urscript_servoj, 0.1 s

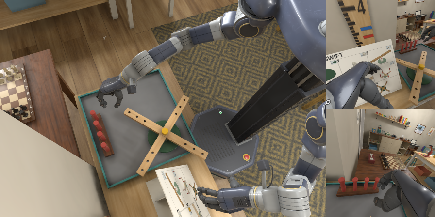R joints 40 49 -58 90 20 -72 61, 647 -214 161, 25 28 -93, 87 -48 9, 29, tips 15 25 124, 23 69 126, 6 69 125, -10 40 66, -22 39 59. L joints 73 30 -49 125 57 -98 22, 419 221 209, 0 -47 -88, -100 0 0, 96, tips 15 12 123, 21 -106 124, 4 -106 125, -13 -107 122, -28 -104 102. Torso joints 592. Base. Camera 634 192 985, -19 -34 -92, -91 40 4
servoj([0.7016, 0.8611, -1.0071, 1.5643, 0.3502, -1.2580, 1.0604]) # right
rq_move(179) # right
set_thumb([0.015, 0.025, 0.124]) # right
set_index([0.023, 0.069, 0.126]) # right
set_middle([0.006, 0.069, 0.125]) # right
set_ring([-0.010, 0.040, 0.066]) # right
set_little([-0.022, 0.039, 0.059]) # right
servoj([1.2654, 0.5259, -0.8472, 2.1897, 1.0023, -1.7116, 0.3848]) # left
rq_move(0) # left
set_thumb([0.015, 0.012, 0.123]) # left
set_index([0.021, -0.106, 0.124]) # left
set_middle([0.004, -0.106, 0.125]) # left
set_ring([-0.013, -0.107, 0.122]) # left
set_little([-0.028, -0.104, 0.102]) # left
set_torso([0.592])
set_base([0.000, 0.000, 0.0000])

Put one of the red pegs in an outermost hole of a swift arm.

servoj([0.6774, 0.8696, -0.9370, 1.4803, 0.3545, -1.2316, 1.1403]) # right
rq_move(178) # right
set_index([0.023, 0.069, 0.125]) # right
set_little([-0.021, 0.040, 0.059]) # right
set_base([0.000, 0.000, -0.0001])
